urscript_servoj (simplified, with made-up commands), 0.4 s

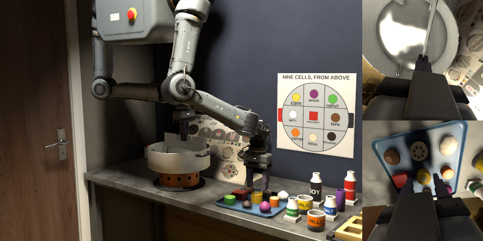R joints -25 -1 28 91 -27 -65 -4, 201 -389 68, 0 0 -100, 4 -100 0, 54. L joints -3 11 -63 104 38 -93 116, 231 -5 201, 0 0 -100, 100 -1 0, 1. Torso joints 770. Base. Camera -1079 -1147 540, 74 66 -15, 66 -75 -3
right: servoj([-0.4447, -0.0175, 0.4908, 1.5799, -0.4684, -1.1356, -0.0696])
right: rq_move(108)
left: servoj([-0.0539, 0.1920, -1.1064, 1.8094, 0.6547, -1.6310, 2.0202])
left: rq_move(251)
set_torso([0.770])
set_base([0.000, 0.000, 0.0000])

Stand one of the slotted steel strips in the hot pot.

left: servoj([-0.1495, 0.1082, -0.9788, 1.6509, 0.6108, -1.4535, 1.9325])
left: rq_move(255)
